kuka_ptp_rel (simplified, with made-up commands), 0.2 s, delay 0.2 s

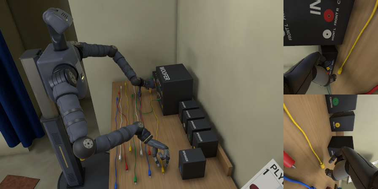R joints 19 55 -49 101 -7 -78 42, 491 -452 40, -5 -70 -71, 100 -9 3, 9, tips 15 30 125, 15 64 125, 6 44 74, -10 40 66, -21 39 60. L joints 67 40 -109 92 10 -78 63, 576 314 42, 11 70 -71, -99 13 -3, 9, tips 15 -29 125, 15 -65 125, 6 -43 74, -10 -40 66, -22 -39 59. Torso joints 724. Base. Camera 335 -1157 915, 10 84 -53, 98 -16 -7

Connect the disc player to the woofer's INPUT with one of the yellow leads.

R: PTP_REL {A1 -0.17, A2 -0.71, A3 -0.47, A4 -1.51, A5 -0.78, A6 0.92, A7 0.71}
R: GRIP(9.3)
L: PTP_REL {A1 -0.82, A2 -0.58, A3 -0.23, A4 -1.19, A5 -0.57, A6 0.54, A7 0.70}
SET_torso({t1 -1.8})
